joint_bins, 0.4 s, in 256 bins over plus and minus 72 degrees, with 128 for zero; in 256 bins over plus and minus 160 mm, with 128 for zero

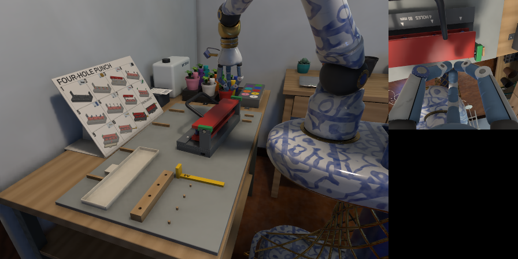R joints -52 34 -86 121 34 58 80, 396 -131 184, -2 -11 -99, -67 -74 9, 6, tips 0 -11 146, 9 5 146, -10 6 146. Torso joints 521. Base. Camera 209 743 453, 32 -83 -45, -94 -34 -3

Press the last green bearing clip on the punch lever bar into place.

101 130 131 124 114 128 116 0 128 129 129 127 128 128 129 128 128 128 128 128 128
